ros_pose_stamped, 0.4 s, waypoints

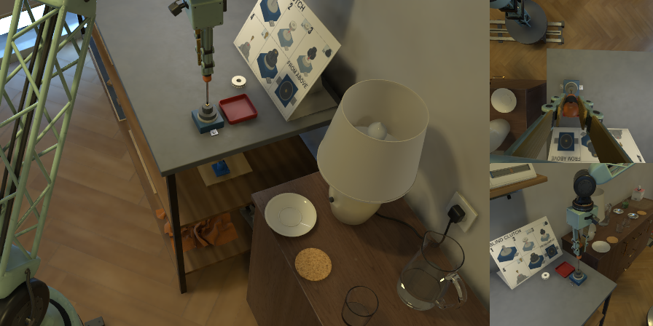R 643 564 250, 2 0 -100, 9 100 1, 32. Camera 251 -539 1266, 27 56 -78, 92 -39 4
pose: {position: {x: 0.6428, y: 0.5643, z: 0.2504}, orientation: {x: 0.046, y: 0.999, z: 0.002, w: 0.012}}
gripper: {position: 0.0316}

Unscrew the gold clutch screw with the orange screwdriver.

pose: {position: {x: 0.6437, y: 0.5622, z: 0.2464}, orientation: {x: -0.278, y: 0.960, z: 0.003, w: 0.014}}
gripper: {position: 0.0000}
